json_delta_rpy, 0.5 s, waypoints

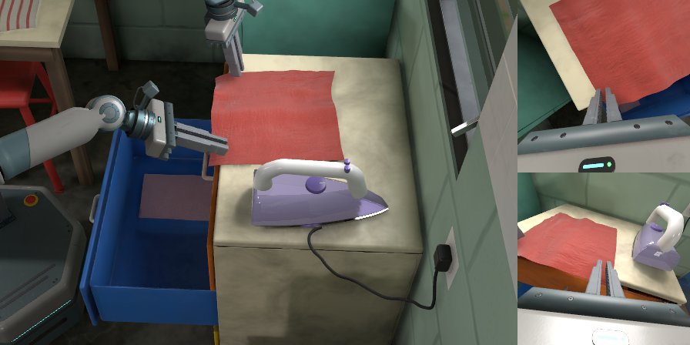R 694 404 1041, 53 70 -47, 81 -58 6, 10. L 537 591 1041, 12 11 -99, 47 -88 -4, 10. Camera 1484 -237 2200, -46 44 -78, 68 73 1

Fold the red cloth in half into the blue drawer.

{"right": {"position": {"x": -21.5, "y": -14.5, "z": 18.1}, "rotation": {"roll": -18.2, "pitch": -15.0, "yaw": 14.0}, "grip": 0.18}, "left": {"position": {"x": -15.0, "y": -29.8, "z": 18.9}, "rotation": {"roll": 16.6, "pitch": 3.1, "yaw": -19.7}, "grip": 0.18}}
